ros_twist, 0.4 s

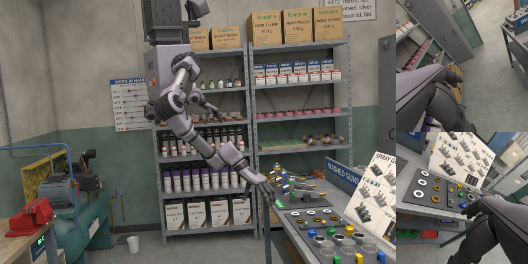R 171 -536 131, 0 0 -100, 64 -76 0, 96, tips 15 -12 123, 26 105 124, 5 106 125, -16 106 122, -40 102 103. L 400 362 363, 0 0 -100, -100 0 0, 96, tips 15 12 123, 26 -105 124, 5 -106 125, -16 -106 122, -40 -102 103. Base. Camera -485 -1615 583, 36 92 -13, 93 -37 -8

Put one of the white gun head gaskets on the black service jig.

right_twist: {linear: {x: 0.000, y: 0.000, z: 0.000}, angular: {x: 0.00, y: 0.00, z: 0.00}}
right_gripper: {position: 0.096}
right_thumb: {thumb_x: 0.000, thumb_y: 0.000, thumb_z: 0.000}
right_index: {index_x: 0.000, index_y: 0.000, index_z: 0.000}
right_middle: {middle_x: 0.000, middle_y: 0.000, middle_z: 0.000}
right_ring: {ring_x: 0.000, ring_y: 0.000, ring_z: 0.000}
right_little: {little_x: 0.000, little_y: 0.000, little_z: 0.000}
left_twist: {linear: {x: 0.000, y: 0.000, z: 0.000}, angular: {x: 0.00, y: 0.00, z: 0.00}}
left_gripper: {position: 0.096}
left_thumb: {thumb_x: 0.000, thumb_y: 0.000, thumb_z: 0.000}
left_index: {index_x: 0.000, index_y: 0.000, index_z: 0.000}
left_middle: {middle_x: 0.000, middle_y: 0.000, middle_z: 0.000}
left_ring: {ring_x: 0.000, ring_y: 0.000, ring_z: 0.000}
left_little: {little_x: 0.000, little_y: 0.000, little_z: 0.000}
cmd_vel: {linear: {x: -0.045, y: -0.114}, angular: {z: 0.509}}
